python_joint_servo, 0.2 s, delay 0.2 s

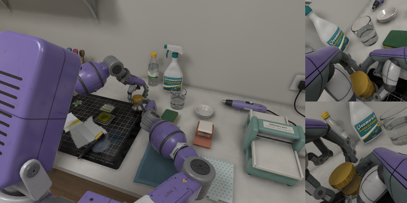R joints 113 34 -83 87 -154 32 -46, 737 -12 30, 37 83 -42, 90 -43 -4, 42, tips 15 15 124, 24 71 125, 6 73 125, -10 43 56. L joints 131 8 -75 46 79 -66 3, 735 -7 76, -1 0 -100, -83 56 1, 64, tips 15 -7 124, 24 -86 125, 6 -86 125, -10 -41 65. Torso joints 225. Camera 5 -328 654, 76 25 -60, 33 -94 2
right.servo_j([1.966, 0.598, -1.442, 1.520, -2.696, 0.559, -0.809])
right.gripper.move(0.042)
right.move_thumb(0.015, 0.015, 0.124)
right.move_index(0.024, 0.071, 0.125)
right.move_middle(0.006, 0.073, 0.125)
right.move_ring(-0.010, 0.043, 0.056)
left.servo_j([2.283, 0.143, -1.308, 0.801, 1.382, -1.155, 0.048])
left.gripper.move(0.064)
left.move_thumb(0.015, -0.007, 0.124)
left.move_index(0.024, -0.086, 0.125)
left.move_middle(0.006, -0.086, 0.125)
left.move_ring(-0.010, -0.041, 0.065)
torso.move(0.225)

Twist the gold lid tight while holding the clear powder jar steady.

right.servo_j([1.964, 0.597, -1.442, 1.517, -2.696, 0.558, -0.808])
right.gripper.move(0.027)
right.move_thumb(0.017, 0.048, 0.116)
right.move_index(0.022, 0.054, 0.121)
right.move_middle(0.005, 0.057, 0.120)
right.move_ring(-0.010, 0.042, 0.056)
left.servo_j([2.351, 0.017, -1.477, 0.814, 1.045, -1.378, 1.026])
left.move_ring(-0.010, -0.040, 0.066)
